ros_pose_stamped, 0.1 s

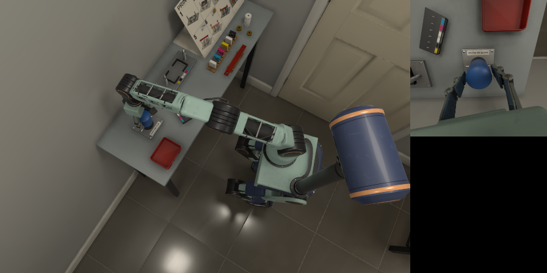R 640 24 90, 0 2 -100, 2 100 2, 70. Base. Camera 265 400 1252, 8 -30 -95, -96 -27 0
pose: {position: {x: 0.6405, y: 0.0241, z: 0.0899}, orientation: {x: 0.010, y: 1.000, z: 0.008, w: 0.002}}
gripper: {position: 0.0702}
base: {forward: 0.0000, left: 0.0000, turn_left: 0.000}

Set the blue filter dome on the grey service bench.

pose: {position: {x: 0.6406, y: 0.0241, z: 0.0899}, orientation: {x: 0.010, y: 1.000, z: 0.008, w: 0.002}}
gripper: {position: 0.0482}
base: {forward: -0.0001, left: -0.0002, turn_left: 0.000}
